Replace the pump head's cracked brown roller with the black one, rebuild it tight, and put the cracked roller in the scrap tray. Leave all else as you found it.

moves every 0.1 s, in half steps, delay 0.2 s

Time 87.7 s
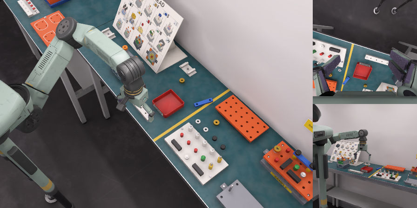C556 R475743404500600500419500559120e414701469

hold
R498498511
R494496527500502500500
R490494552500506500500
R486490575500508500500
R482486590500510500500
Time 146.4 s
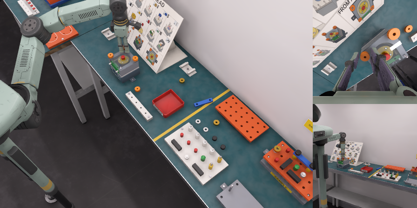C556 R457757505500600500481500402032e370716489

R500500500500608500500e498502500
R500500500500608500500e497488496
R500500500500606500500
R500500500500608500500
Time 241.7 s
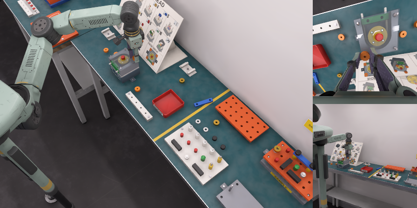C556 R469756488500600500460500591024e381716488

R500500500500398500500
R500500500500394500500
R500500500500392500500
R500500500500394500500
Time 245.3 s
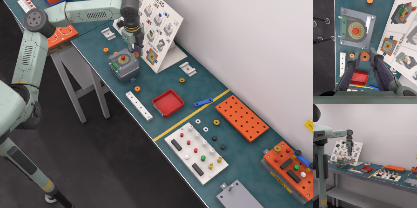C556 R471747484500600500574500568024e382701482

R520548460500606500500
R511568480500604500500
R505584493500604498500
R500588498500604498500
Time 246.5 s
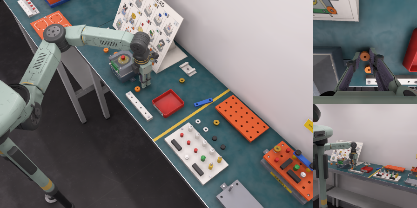C556 R478781471500600500559500419024e390727488

R500502500500500500514
hold
hold
hold
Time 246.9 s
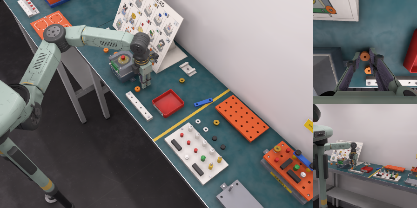C556 R478781471500600500559500419024e390727488

hold
hold
R500494500
R500484500
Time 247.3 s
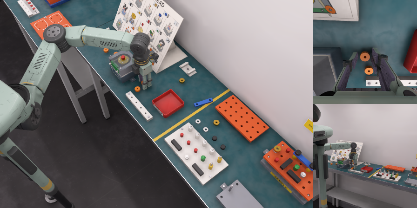C556 R478781471500600500559500419038e390727488

R500474500
R500466500
R500468500
R500476500
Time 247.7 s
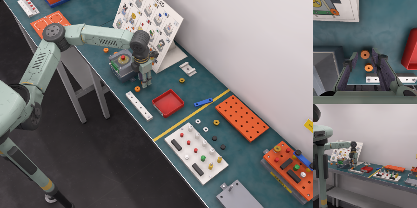C556 R478777471500600500559500419038e390725488

R500486500
R500494500
hold
hold
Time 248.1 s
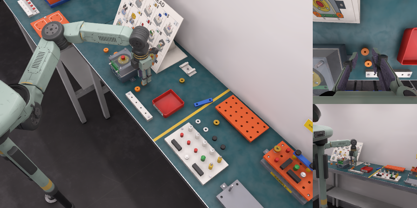C556 R478772471500600500559500419038e390722488

R500484500500500500540e502500500
R500464500500500500540
R498440502500500500540
R495424505500500500540
R479420520500500500540
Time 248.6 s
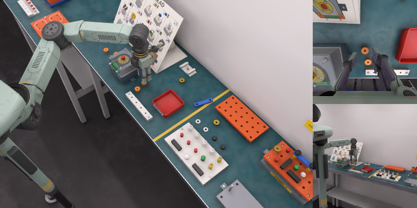C556 R478769471500600500559500419043e390721487

R461428535500500500540
R443454548500500500540
R430478558500500502540
R429498562500500502535e424484504
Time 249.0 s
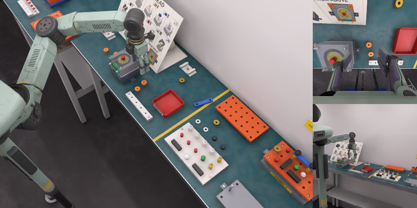C556 R473752475501600500559499419076e386713486

R432516558e425488502
R452544540500500500500
R479566520
R493568507
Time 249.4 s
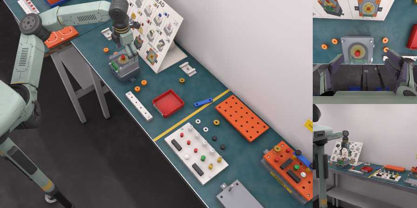C556 R458751488500600500559500419111e370711488

R498554500
R500538500
R500524500
R500512500
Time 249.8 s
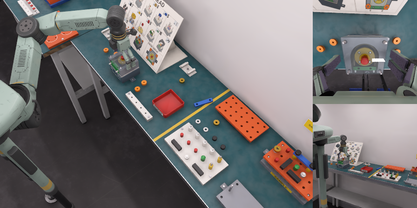C556 R455764490500600500559500419120e366718490

hold
hold
R500500500500500500472
hold
hold
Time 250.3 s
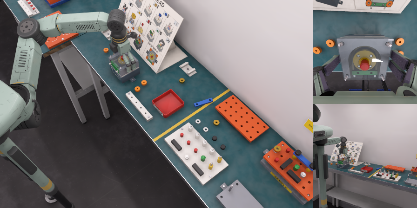C556 R455768490500600500559500419120e365719490

hold
hold
hold
hold
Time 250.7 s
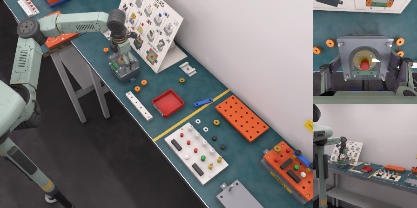C556 R455768490500600500559500419104e365719490

hold
R500498500
R500482500
R500464500
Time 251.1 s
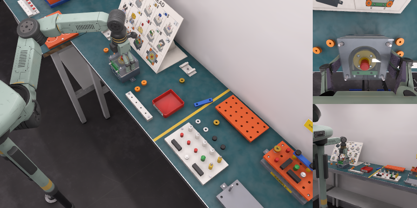C556 R455768490500600500559500419104e365719490

R500450500
R500444500
R500442500
R497442505
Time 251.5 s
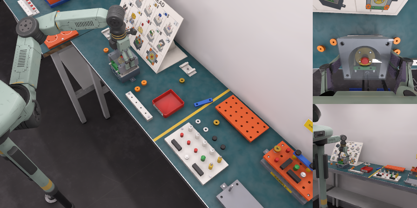C556 R455761490500600500559500419103e366716489

R480452524
R457466546
R440480564
R435494571
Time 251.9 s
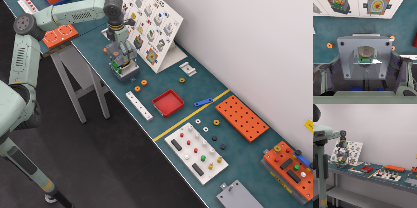C556 R453749492500600500559500419103e365710487

R431500574
R431500574e452498492
R431498574e455486487
R429498574e460490488
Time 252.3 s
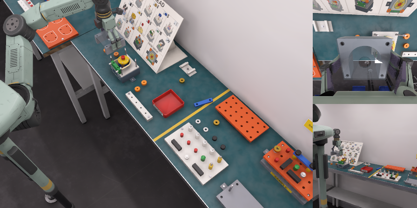C556 R439747508500600499559499419103e354711487

R429500576
R429506576
R434518569
R438536567
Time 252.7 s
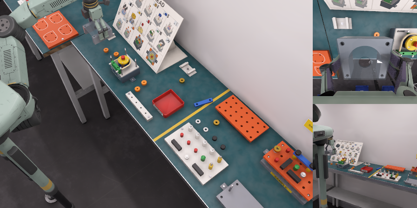C556 R423747525500600500559499419103e345710485

R453564550
R469584533
R484588517
R497584505
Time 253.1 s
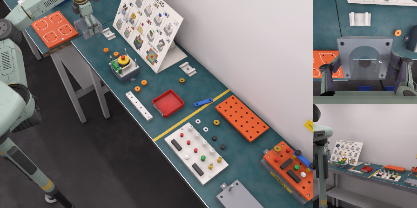C556 R410756539500600499559499419103e340716485

R500570500
R500554500
R500534500
R502522498
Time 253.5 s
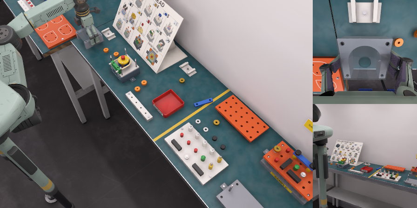C556 R408775541500600500559500419103e337725486

R502510498
hold
hold
R500502500500500500516
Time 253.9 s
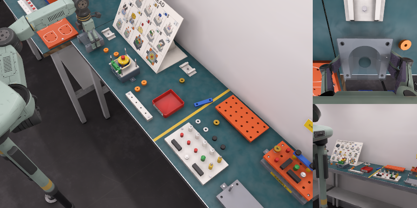C556 R408780541500600500559500419103e336727486

hold
hold
R500500500
hold
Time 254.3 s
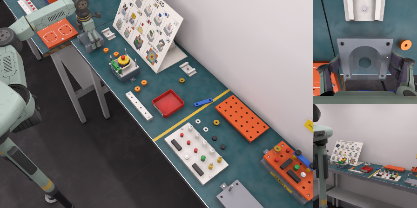C556 R408780541500600500559500419110e336728486

hold
R500494500
R500484500
R500474500
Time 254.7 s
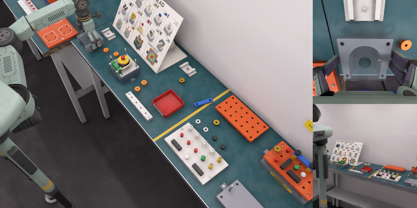C556 R408780541500600500559500419120e336728486

R500468500
R500468500
R500476500
R500484500
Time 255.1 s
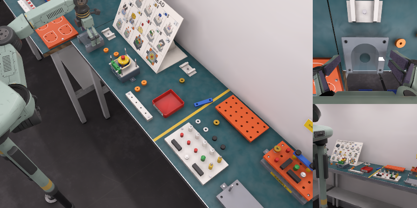C556 R408774541500600500559500419120e337725486

hold
hold
hold
R500482500500500500460
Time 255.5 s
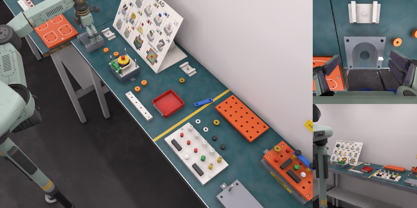C556 R408772541500600500559500419120e337723486

R500458500500500500460
R505432495500500500460
R512418486500500500460
R529416469500500500460
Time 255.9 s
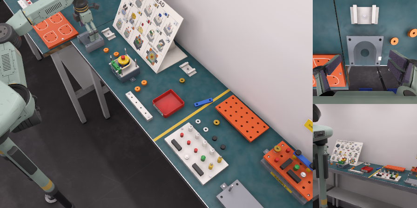C556 R408765541500600500559500419114e338721485

R547428452500500500460
R560454436500500500460
R567476426498500500460
R573490423498500500460
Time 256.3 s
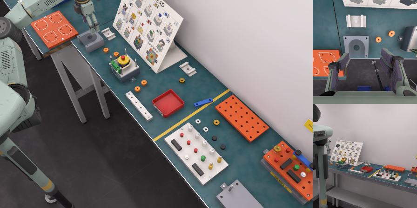C556 R416748532500600501559500419079e342712484

R573498423500500500464
R574500421
R572500419e544498507
R572500421
